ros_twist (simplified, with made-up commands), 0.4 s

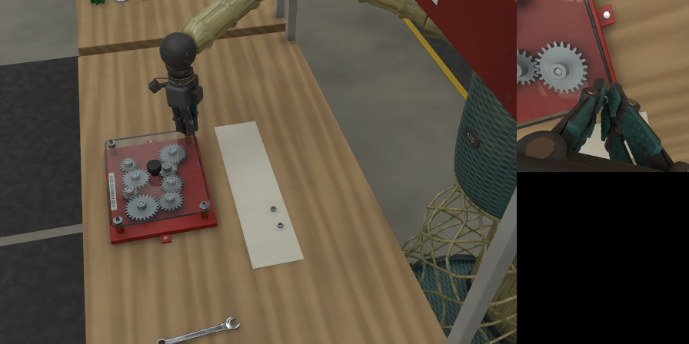R 823 -320 77, -1 1 -100, -56 -83 0, 8. Base. Camera 904 878 1090, -16 -69 -71, -98 22 0

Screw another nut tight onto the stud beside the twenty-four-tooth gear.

twist: {linear: {x: 0.000, y: 0.000, z: 0.000}, angular: {x: -0.02, y: 0.00, z: -1.89}}
gripper: {position: 0.000}
cmd_vel: {linear: {x: 0.000, y: 0.000}, angular: {z: 0.000}}
